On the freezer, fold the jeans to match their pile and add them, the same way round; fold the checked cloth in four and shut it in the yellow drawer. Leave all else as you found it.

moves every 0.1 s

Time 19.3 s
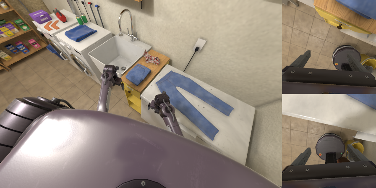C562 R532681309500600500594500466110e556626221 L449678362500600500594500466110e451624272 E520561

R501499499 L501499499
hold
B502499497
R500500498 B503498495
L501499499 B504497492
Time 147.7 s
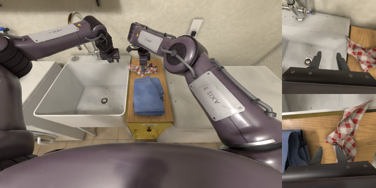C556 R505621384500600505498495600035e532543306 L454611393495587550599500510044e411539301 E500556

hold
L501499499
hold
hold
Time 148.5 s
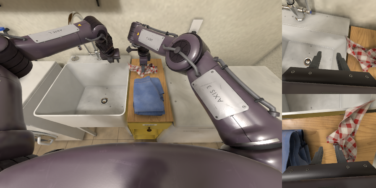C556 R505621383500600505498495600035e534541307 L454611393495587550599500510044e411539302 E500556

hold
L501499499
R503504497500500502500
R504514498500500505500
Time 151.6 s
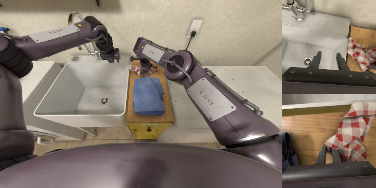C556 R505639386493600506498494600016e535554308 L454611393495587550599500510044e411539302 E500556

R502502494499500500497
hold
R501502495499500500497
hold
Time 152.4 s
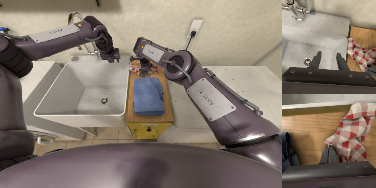C556 R505639385493600505498495600002e535554308 L454611393495587550599500510044e411539302 E500556

hold
hold
hold
R502502496500500500508
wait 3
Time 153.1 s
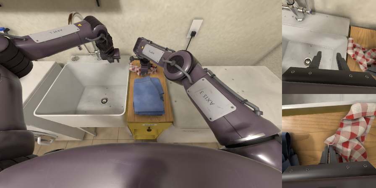C556 R505639386493600505498495600002e535554308 L454611393495587550599500510044e411539302 E500556

hold
hold
hold
R502498496500500500504 L500497492
R502493496501500500500 L499496484
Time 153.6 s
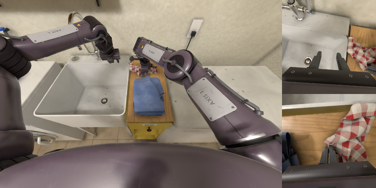C556 R505638385493600505498494600003e535553308 L454610391495587550599500510044e410539301 E500556

R503486497503500501500 L498494476500501501500
R504481498504500501500 L498492470
R505479498504500500500 L498492467500502500500
R504480499504500500500 L498494468e483498487
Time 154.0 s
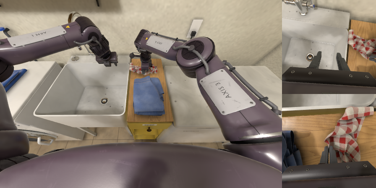C556 R506631386493599511498488599002e542546310 L452607379496586550600500508044e402538296 E500556

R504480501505500500500 L497495469500501500500e485496487
R506481502507500499500 L498496469501502500500
R508480503508500499500 L498496468501502500500
R509480504509501499500 L497496468501502500500
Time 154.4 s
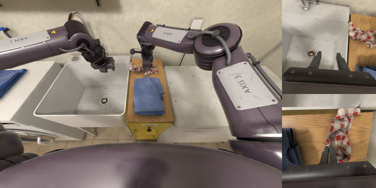C556 R508622388494597522498478598002e551538310 L451606365497586551600500505044e394537289 E500556

R510480505509501499500 L498496469502502500500
R510479506509500499500 L498496469502502500500
R510478506510500499500 L499496468502502501500
R511476505511501499500 L500496469e490498487
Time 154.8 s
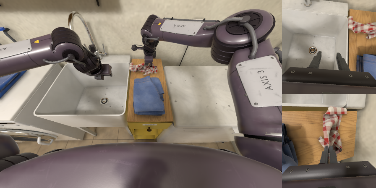C556 R512613391496593536498464593002e560531309 L450604352498584554600500502044e387539281 E500556

R512474503512501499500 L500496469501501500500e491498487
R512472501513500499500 L501495468502500500500e491498487
R511470499514500499500 L501495469502500500500e494493488
R511470498513501499500 L501496471501500500500e496492490
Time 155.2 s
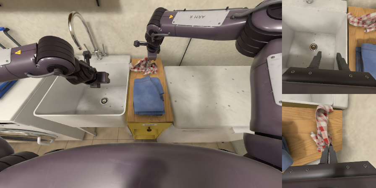C556 R517600392498584554498446584002e570524306 L450602339499582557600500502044e383537275 E500556

R509476498510501499500 L502496478501500500500e499492494
R506484498507500500500 L502498485
R504492499504500500500 L501499493
L501499498
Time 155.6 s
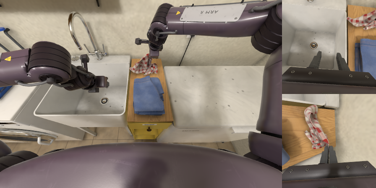C556 R519594392499579561498439579002e575520303 L450602334499582557600500502044e382535273 E500556

L501499499
R500499498
hold
hold
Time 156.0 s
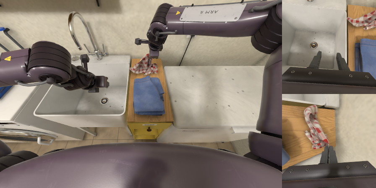C556 R519594392499579561498439579002e575520303 L450602333499582557600500502044e382534273 E500556

R501499500
R500499501
hold
hold
hold
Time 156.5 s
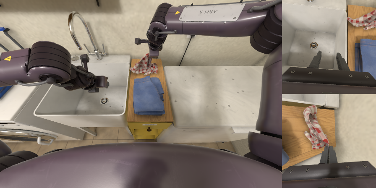C556 R518594392499579561498439579002e575520303 L450602333499582557600500502044e382534273 E500556

R501499499
hold
R501499499
R501496499e497498501 L501496499e501496502
R501491499e497493501 L501491499e501491502
R501486498e498488501 L501486499e501487502
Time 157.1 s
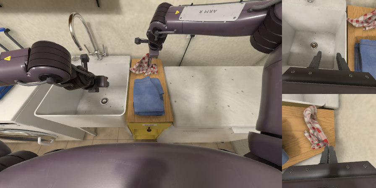C556 R518594392499579561498439579002e575520303 L450601333499582557600500502044e382534273 E500556

R501483498e498485501 L501483498e501483502
R502479499e498482501 L501479498e501480501
R501475499e498480501 L501474499e501479501
R501474499e498479501 L501473499e501478501
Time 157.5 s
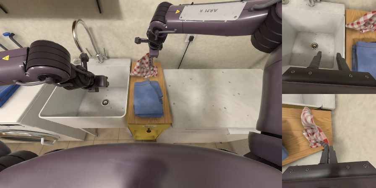C556 R518593392499579561498439579002e575519303 L450600333499582557600500502044e382534272 E500556

R501475498e498480501 L501476499e501478501
R501478498e498482501 L501479499e501480502
R501479499e498482501 L501479499e501481502
R501480499e498482502 L501480499e501481502
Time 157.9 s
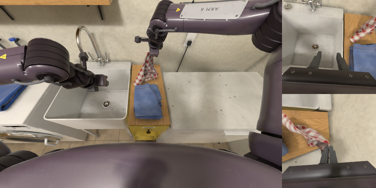C556 R519592392499579561498439579002e575519303 L450600333499582557600500502044e382534272 E500556

R501480499e498481502 L501480499e501480502
R501479498e498480502 L501478498e501478502
R501477498e498480501 L501477498e501478502
R501477498e498480501 L501477498e501478502
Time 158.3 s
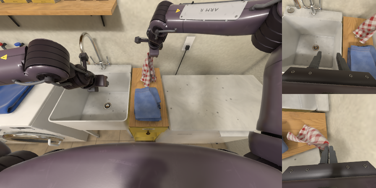C556 R518593392499579561498439579002e575519302 L450600333499582557600500502044e382534272 E500556

R501477499e498480501 L501477499e501478502
R501478499e498480501 L501478499e501478502
R501478499e498481501 L501478499e501479502
R501479498e498482501 L502478499e501480502
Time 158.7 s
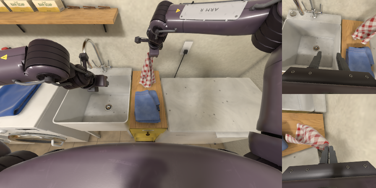C556 R518593392499579561498439579002e575519302 L450600333499582557600500502044e382534272 E500556

R501479498e498482501 L502479498e501480502
R501479499e498482502 L501479498e501480502
R501479499e498481502 L501479499e501480502
R501478498e498480501 L501478499e501479502
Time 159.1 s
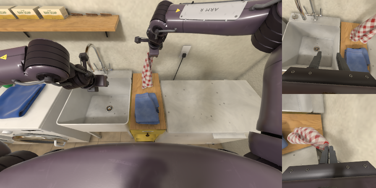C556 R518593392499579561498439579002e575519303 L450600333499582557600500502044e382534272 E500556

R501478498e498480501 L501478498e501479502
R502478499e498481501 L501478498e501479502
R502480499e498482502 L501480499e501480502
R501483498e498483502 L501483499e501481503
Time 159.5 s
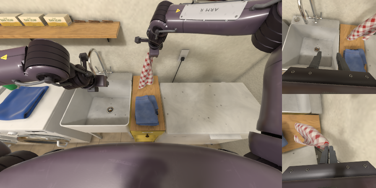C556 R519593392499579561498439579002e575519303 L450600333499582557600500502044e382534272 E500556

R501488498e498487502 L501488498e501485503
R501493499 L501493499e501493502
L501497499
hold
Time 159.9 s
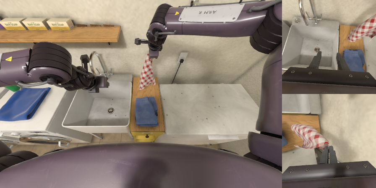C556 R518595392499579561498439579002e575520303 L450602333499582557600500502044e382535272 E500556

hold
R502498498
hold
hold
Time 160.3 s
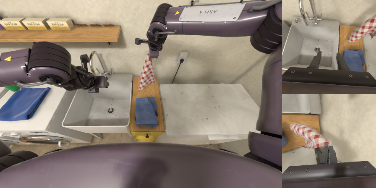C556 R519594392499579561498439579002e575520303 L450602333499582557600500502044e382534272 E500556

hold
hold
hold
hold
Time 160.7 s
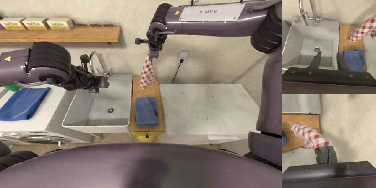C556 R519594392499579561498439579002e575520303 L450602333499582557600500502044e382534272 E500556

hold
hold
hold
hold
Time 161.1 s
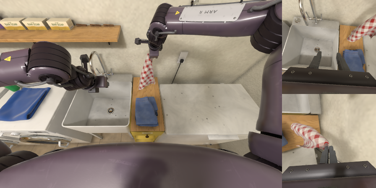C556 R519594392499579561498439579002e575520303 L450602333499582557600500502044e382534272 E500556

hold
hold
hold
hold
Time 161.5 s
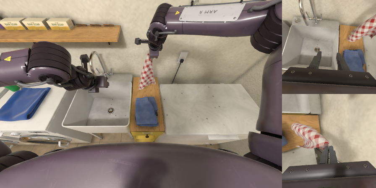C556 R519594392499579561498439579002e575520303 L450602333499582557600500502044e382534272 E500556

hold
hold
hold
hold
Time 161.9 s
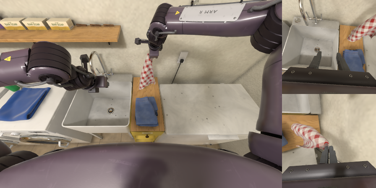C556 R519594392499579561498439579002e575520303 L450602333499582557600500502044e382534272 E500556

hold
hold
hold
hold
hold
